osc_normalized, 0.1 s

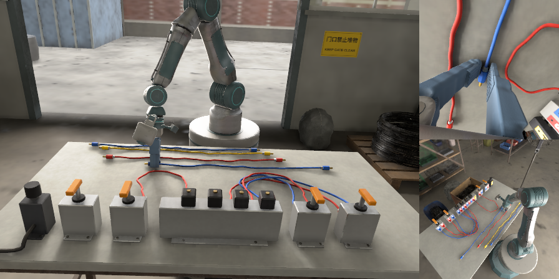R 397 -278 812, 27 1 -96, 96 3 27, 17. Base. Camera 1417 -107 1369, -91 2 -40, 1 100 4

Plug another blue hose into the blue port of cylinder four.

[0.000, 0.000, 0.000, -0.004, -0.001, 0.000, 0.80, 0.000, 0.000, 0.000]
